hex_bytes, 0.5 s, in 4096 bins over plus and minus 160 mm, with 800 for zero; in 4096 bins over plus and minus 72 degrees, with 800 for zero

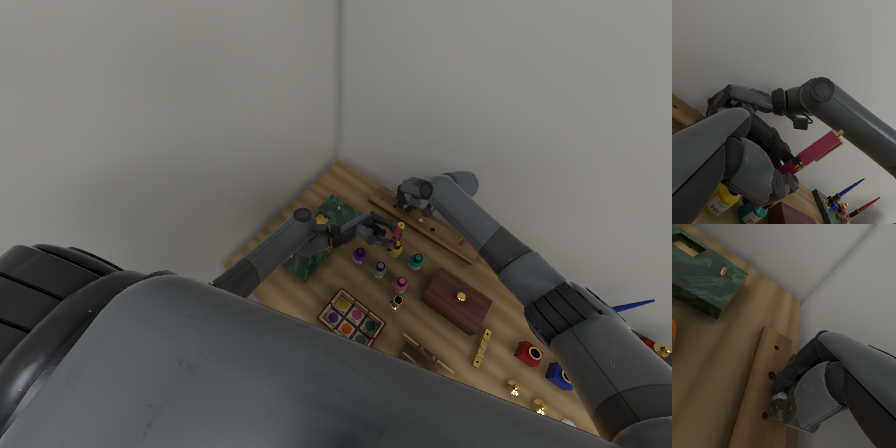R 222 696 469, 1 100 0, -60 0 80, 6, tips 17 32 123, 24 54 125, 6 56 124, -13 40 60. L 145 585 296, 87 1 -50, -50 1 -87, 8, tips 17 -34 123, 25 -59 125, 6 -59 124, -14 -42 56. Base. Head 20 60. Camera 728, 0 87 50, 100 0 0

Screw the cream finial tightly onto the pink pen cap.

8027FD78F800800800FFF8008008008008008008008008007FF8127E0800800800800800800FFF800800800800800800800800800800800800800800800800800
